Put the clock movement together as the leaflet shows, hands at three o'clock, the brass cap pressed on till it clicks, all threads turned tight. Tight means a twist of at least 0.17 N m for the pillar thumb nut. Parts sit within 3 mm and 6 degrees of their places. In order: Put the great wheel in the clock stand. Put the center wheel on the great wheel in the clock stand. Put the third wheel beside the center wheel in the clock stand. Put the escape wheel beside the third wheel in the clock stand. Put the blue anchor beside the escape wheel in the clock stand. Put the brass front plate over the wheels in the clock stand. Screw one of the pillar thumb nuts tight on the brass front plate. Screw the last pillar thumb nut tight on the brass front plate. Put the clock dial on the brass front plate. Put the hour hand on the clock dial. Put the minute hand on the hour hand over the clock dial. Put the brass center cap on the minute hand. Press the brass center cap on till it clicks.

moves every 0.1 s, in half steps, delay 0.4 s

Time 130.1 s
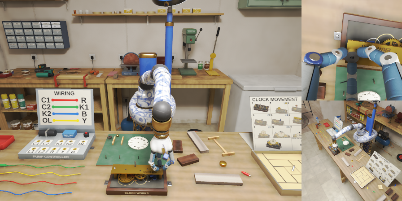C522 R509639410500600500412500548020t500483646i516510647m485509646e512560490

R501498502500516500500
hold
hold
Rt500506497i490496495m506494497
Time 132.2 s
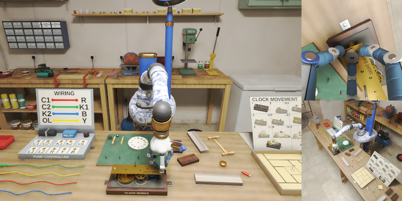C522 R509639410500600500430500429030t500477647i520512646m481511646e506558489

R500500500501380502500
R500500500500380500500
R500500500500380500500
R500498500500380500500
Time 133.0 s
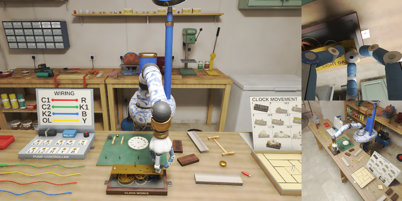C522 R509639410500600500583500444030t500477647i520512646m480511646e498559488

R501500502501454502500
hold
R500500500500498500500
hold
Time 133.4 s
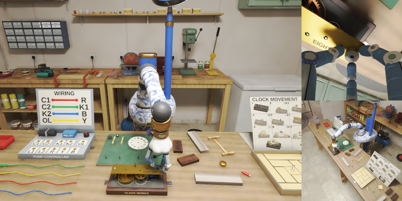C522 R509639410500600500599500510030t500477647i520512646m480511646e496559488

hold
R497498500t500503500i498499500m502499500
Rt500505500i496498500m504498500
Rt500505500
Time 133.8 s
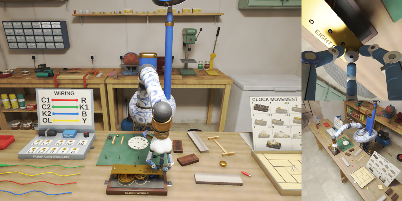C522 R509639410500600500595500531030t500477647i520512646m480511646e495559488

R500500500500504500500t500505500i496498500m504498500
R500500500500518500500t500505500i496498500m501499500
R500500503500534500500t500502499i499499499m501499499
R501500502500560500500t500504497i495497497m506496497
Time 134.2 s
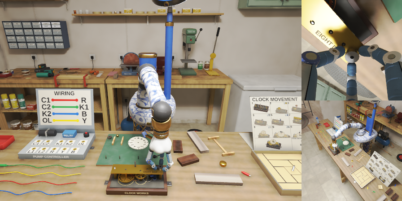C522 R509639410500600500595500530026t500479647i519511646m482511646e495559488

R500500500500584500500t500506496i492496495m509494495
R500498500500602500500i493497497
R500498500499612498500m507495496
R498498501499618498500i493497497m507495497
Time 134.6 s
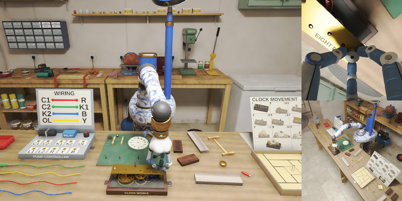C522 R509639410500600500598500518021t500483647i517509647m483510647e495559488

R498498501500618500500
R500498500500618500500
R500498500500618500500
R500498500499618498500e522498503
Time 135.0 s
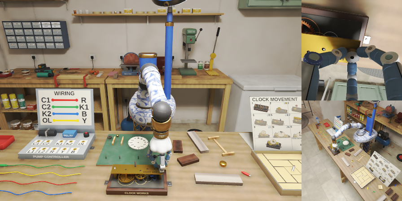C522 R509639410500600500587500451020t500483646i516509646m485510646e498558488

R500498500499618498500
R500498503499620498500
R500500503500620500500
R501498502500618500500t500506498i492498497m506494497
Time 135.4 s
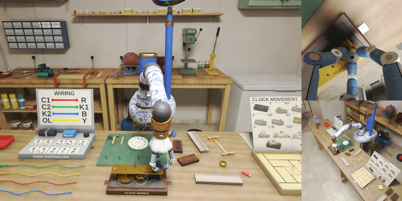C522 R509639410500600500510500400020t500483646i517509646m485510646e503558489

R500498500500618500500
R500498503499618498500
R500500503499618498500
R501500502500618500500i490500496m505492496
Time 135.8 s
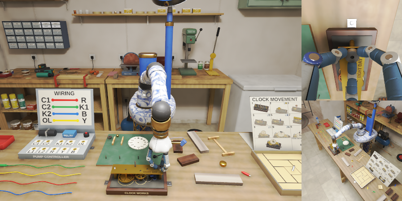C522 R509639410500600500439500421020t500483646i517509646m485510646e506558490

R500500500502618499500
R500500500500618500500t500504498i489502497m503494498
R498500501500616500500t500504498i488503497m504495497
R500500503500602500500t500506497i487502496m505494497
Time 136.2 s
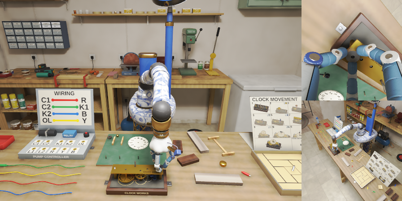C522 R509639410500600499400500494020t500483646i519507646m485510646e510558490

R500500500500580500500i489501496
R498500501500546500500i489497495m504497498
Rm504496498
hold
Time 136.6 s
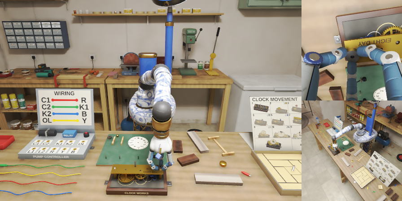C522 R509639410500600500430500571020t500482646i518508646m485509646e513560490

Ri490498496m503495498
Rt500505498i493499497m502496498
Rt500502499i497500499m501499499
Rt500499500i501500500m499500500
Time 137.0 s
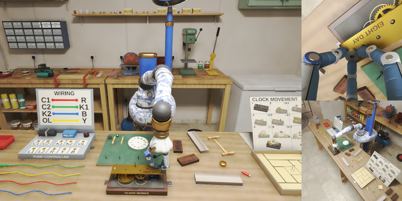C522 R509639410500600500460500592020t500482646i517510646m486509645e514561490

Rt500499500i501501500m499501500
R500500500500496500500t500498500i501501500m498501500
R500500500500482500500t500498500i502502500m498501500
R498500501500466500500m498501500
R498498501500438500500t500498500i501501500m498501501
R500498500500414500500m498501501
R499498498500400500500m498501501
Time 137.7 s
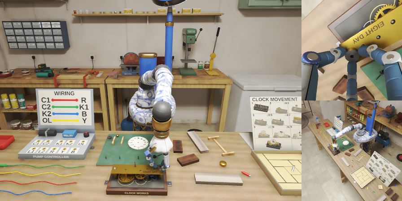C522 R509639410500600500458500591024t500480647i519510646m484510645e514561490

R500498500500398500500
R500500500500398500500m498500500
R498500501500398500500
R498500501500398500500m499500500
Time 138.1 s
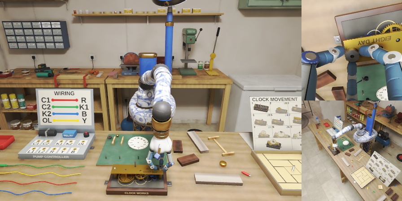C522 R509639410500600500414500552028t500477647i520511646m482511646e512560490

R498498501500398500500
R499498498500398500500
R499500498500400500500
R499500498500410500500
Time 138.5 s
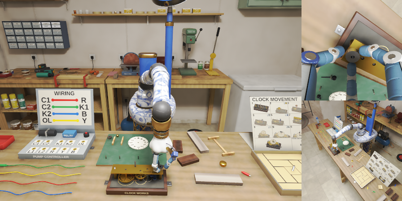C522 R509639410500600500401500489029t500477647i520511646m481511646e509559490

R500498500500426500500
R500498500500454500500
hold
hold
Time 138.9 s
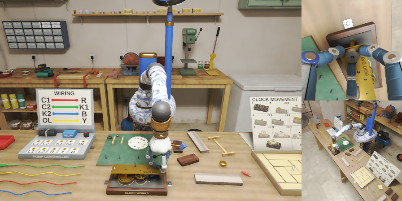C522 R509639410500600500438500422029t500477647i520511646m480511646e505558489

hold
R500502500t500505500i496498500m504498500
R499502498
Rt500505500i496498500
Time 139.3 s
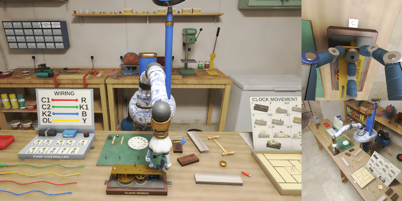C522 R509639410500600500455500411029t500477647i520511646m480511646e504558489

Ri496498500m504498500
Rt500501500i499500500m500501500
Rt500513493i484491491m515491491
Rt500526485i470483478m529483478
Rt500533477i462478465m537478466
R498498501498502501500t500532478i464478467m537479468
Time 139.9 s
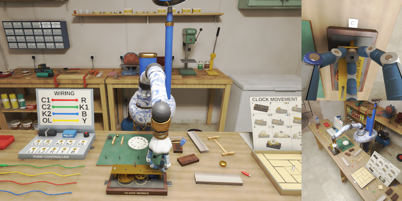C522 R509639410500600500455501411022t500481647i517510647m484509647e504558489

R498498501498512501500t500531479
R500498500500524500500
R500498500500530500500
R500498500500530500500
R500498500500530500500i462481467m533478469e511502501
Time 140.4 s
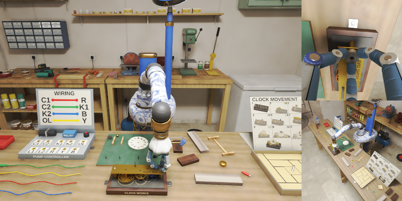C522 R509640410500600500454500411017t500484646i514509645m485508645e504558489

R500498500500532500500
R502498499500532500500i460484468m531476470
R502498499499530498500
R502498499500518500500i459485467m530474470
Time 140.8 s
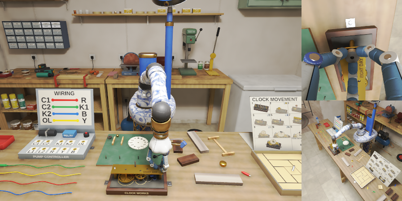C522 R508640410500600500438500421017t500484646i517506645m488510645e505558489

R502498499500508500500
Ri459486467m529473470
hold
hold
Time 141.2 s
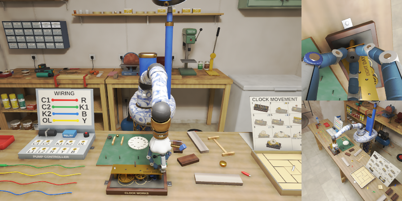C522 R508640410500600500422500437017t500484646i518505645m489511644e507558489

R502498499500508500500
R502498499500514500500t501531479i459486467m529473470
R502498499498516501500
R502498499498516501500
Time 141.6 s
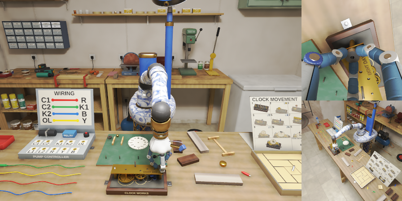C522 R508640410500600500420501439017t500484646i517506645m489510645e507559489

R500498500500512500500t501531479i458486466m529472470
hold
hold
R500498500500512500500
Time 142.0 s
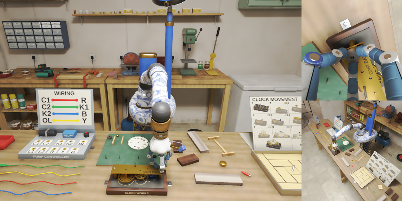C522 R508640410500600500416500445017t500484646i517506646m488510645e507558490

R500498500500520500500
R500498500500516500500
hold
Rt501531479i458487466m529472469
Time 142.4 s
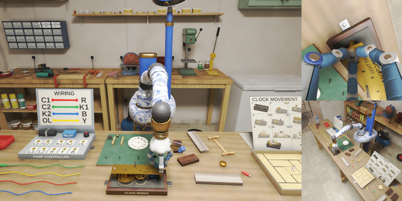C522 R508640410500600500414500449017t500484646i516507646m487509645e508559490

hold
hold
R500498500500508500500
R500498500500516500500t501531479
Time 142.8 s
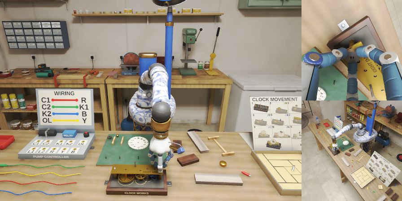C522 R508640410500600500409500458017t500484646i516507646m487509645e508559490

R500498500500518500500t501531479
R500498500500518500500t501531479
Rt501531479
R500498500500506500500t501531479m531472469
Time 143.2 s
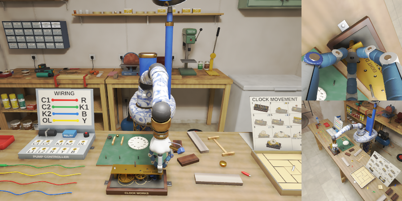C522 R509640410500600500409500459017t500484645i515509645m486508645e508559490

Rt501531479
Rt501531479
Rt501524485i469485477m528480477
Rt500509496i487496494m509491494
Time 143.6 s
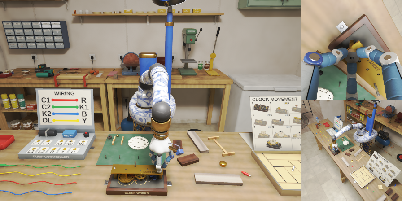C522 R509640410500600500405500468017t500484645i515509645m486508645e508559489

Rt500499500i500501500m499500500
R500498500t500499500i500501500m499500500
Rt500499500i501501500m499500500
Rt500498500i501502500m499500500
Rt500498499m498500499
hold
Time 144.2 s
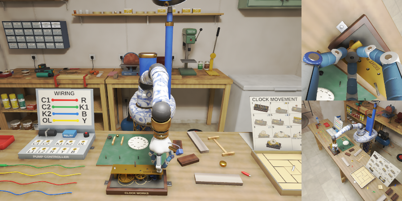C522 R509639410500600500405500469021t500482646i517509646m485510646e508559489

hold
Rt500499501m499500501
Rt500499501i501501500m498501501
Rt500499501m498501501
Rt500499500i501501500
Rt500499500
Ri501500500
R500496500t500496500i503502500m497502500
R500482500t500496500i504502500m496502500
R496468505500498500500
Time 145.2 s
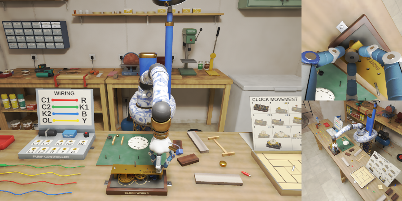C522 R509639410500600500405500470029t500477646i519511646m481511646e508559489

R483456521500488500500
R468454537500474500500
R448462558500460500500
R437476572500450500500
R432484578501442502500
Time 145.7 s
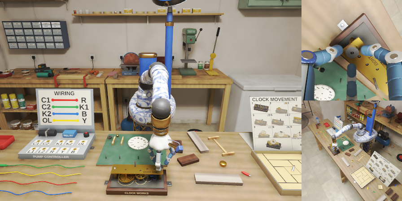C522 R508635411500600500405500468036t500474646i523513646m477513646e508557490

R436488577501436502500
R436492575501432502500
R437496572501430502500
R440496569503428500500
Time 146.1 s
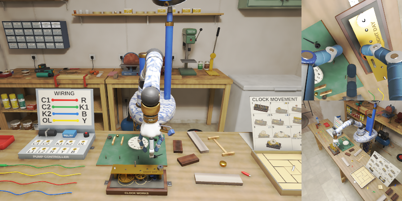C522 R497628423501600499419500441037t500474646i523513646m477513646e504542499

R441496568503426500500
R440498566501426502500
R443500567501424502500
R443500567503424500500
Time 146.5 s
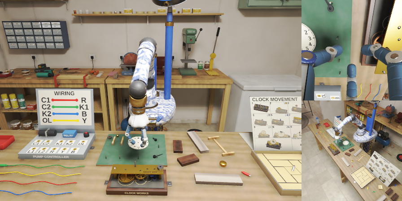C522 R484627439500600499457499410037t500474646i523513646m477513646e496529510

R443500567503424500500
R441500568501424502500
R441500568501426502500
R441502568501428502500
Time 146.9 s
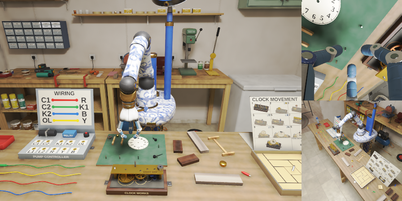C522 R471627455500600500517500401037t500474646i523513646m477513646e486521522

R440504569501430502500
R438506573503432500500
R435506576503434500500
R433512577500438500500
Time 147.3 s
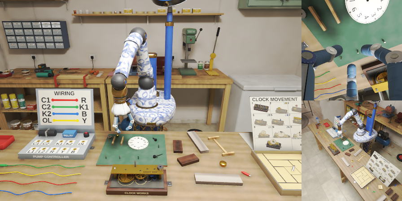C522 R461627468500600500560500420037t500474646i523513646m477513646e482517530

R433520577500444500500
R448534563501456502500
R463550544501470502500
R482564522501484502500
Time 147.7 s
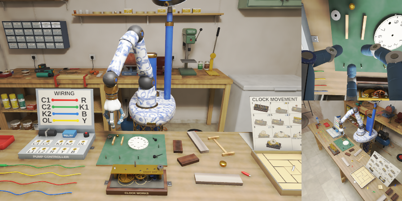C522 R446629486500600500593500463037t500474646i523513646m477513646e477514540

R493570508
R500558500
R500538500
R500516500
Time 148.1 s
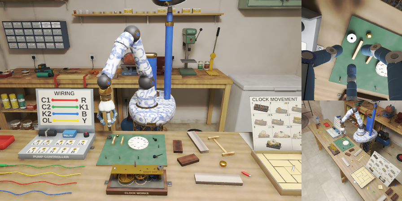C522 R438639496500600500599500485037t500474646i523513646m477513646e471516539

hold
hold
hold
R502512499
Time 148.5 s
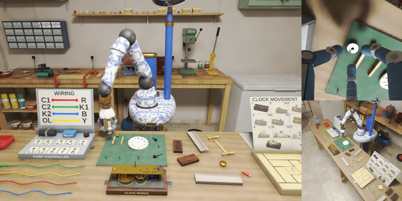C522 R438648496500600500599500486037t500474646i523513646m477513646e467519534

R503526498
R505536496
R503538498
R502530499
R500520500
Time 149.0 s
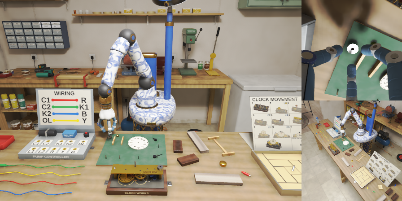C522 R438648496500600500599500486037t500474646i523513646m477513646e466519533

hold
R500502500
hold
hold
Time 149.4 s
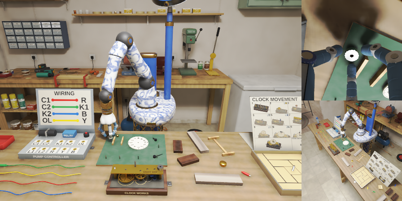C522 R438656495500600500599500486037t500474646i523513646m477513646e463523528

Rt500504500i496498500m503498500
hold
Rt500504500i496498500m503498500
Rt500504500i496498500m504498500
Rt500504500i496498500
Rt500504500i496498500m504498500
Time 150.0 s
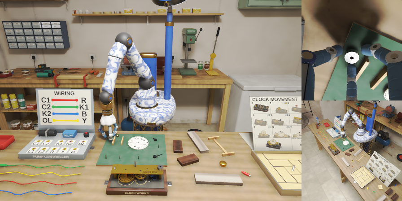C522 R438657495500600500599500486036t500474646i523513646m477513646e463524527

Rt500504500i496497500m504498500
Rt500499500i500499500
Rt500502499i497498498m503498499
Rt500506497i492495496m507496496
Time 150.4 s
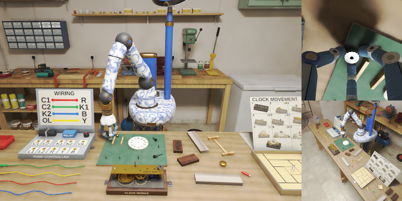C522 R438657495500600500599500486025t500480646i518511646m482511646e463524527

Rt500511496i487493494m511494494
Rt500510496i488494494m511494494
R500494500
R500486500
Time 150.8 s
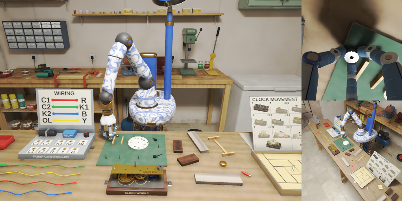C522 R438657495500600500599500486022t500481646i516509646m484509646e463524527

R500476500
R500468500i490493494
R500472500
R500486500
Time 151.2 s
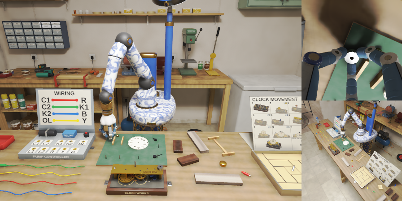C522 R438656495500600500599500486020t500482646i515510646m484509646e463523528

R500496500
hold
hold
R500484500
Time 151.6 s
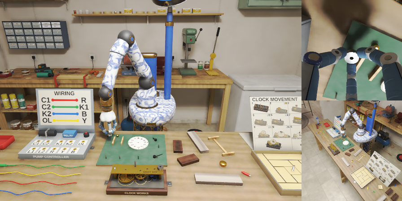C522 R438651495500600500599500486020t500482646i515509646m484509646e465521531

R500466500
R502442493500496500500
R505426481500488500500
R513426452500480500500i491492495
R521438423502472499500
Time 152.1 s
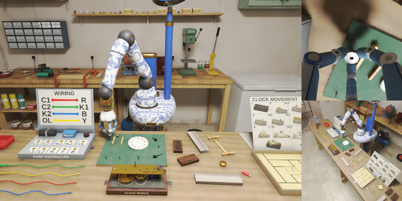C522 R438650495500600500599500486020t500482646i515509646m484509646e466520532

R527456404502466499500e508512468
R529472397500460500500
R530484396500456500500
R529488397500456500500
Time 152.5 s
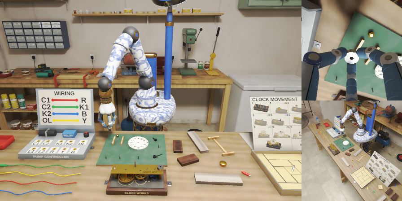C522 R440634488500600500600500496020t500482646i515509646m484509646e472516537

R529494397499454498500
R527498398497454500500
R527500398497454500500
R529502397498454501500
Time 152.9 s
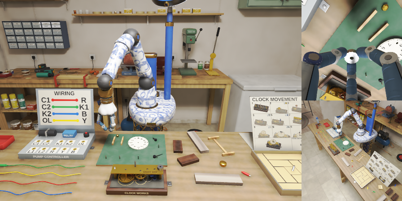C522 R445629469500600501598500521020t500482646i515509646m484509646e472520530

R529504397498454501500
R529506397497458500500
R529512394497462500500
R527516398498466501500
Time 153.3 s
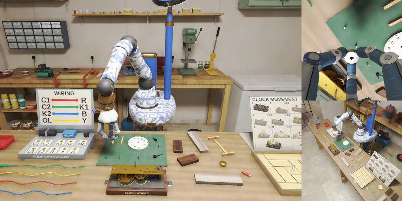C522 R451628445500600501583499556020t500482646i515509646m484509646e469531513

R524524413498474501500
R518528435497482500500i490494495
R511528461497488500500
R504524482
